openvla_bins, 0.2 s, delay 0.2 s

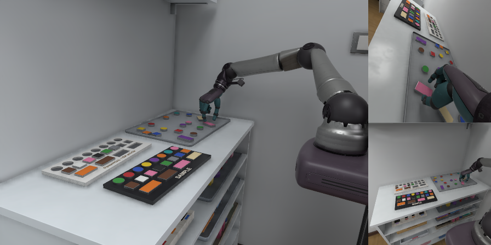R 113 -18 1297, -5 96 26, -82 11 -56, 22, tips 15 21 124, 15 73 125, 6 43 74, -10 40 66, -21 39 59. Base. Camera 362, 5 -96 -27

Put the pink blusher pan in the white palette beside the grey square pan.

128 128 128 128 128 128 60 128 128 128 128 128 128 128 128 128 128 128 128 128 128 128 128 128 128
